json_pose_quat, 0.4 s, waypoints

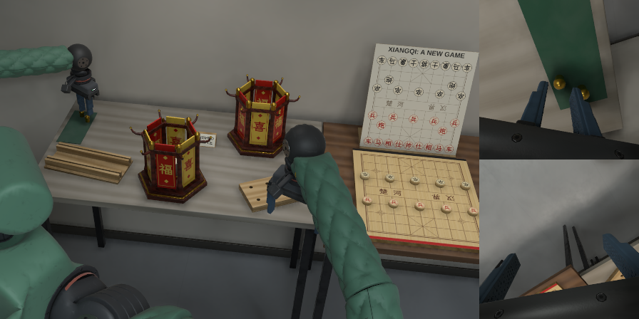R 499 -433 300, 0 -1 -100, 0 100 -1, 110. L 818 516 54, 0 0 -100, 12 99 0, 30. Base. Camera -432 -790 1256, 68 37 -63, 51 -86 4
{"right": {"position": [0.499, -0.433, 0.300], "rotation": [0.002, 0.000, -1.000, 0.003], "gripper": 0.110}, "left": {"position": [0.818, 0.516, 0.054], "rotation": [0.002, 0.061, 0.998, 0.000], "gripper": 0.030}, "base": [0.000, 0.000, 0.000]}

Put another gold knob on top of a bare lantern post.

{"right": {"position": [0.499, -0.433, 0.299]}, "left": {"position": [0.818, 0.517, 0.029], "rotation": [-0.003, 0.064, 0.998, 0.000]}}
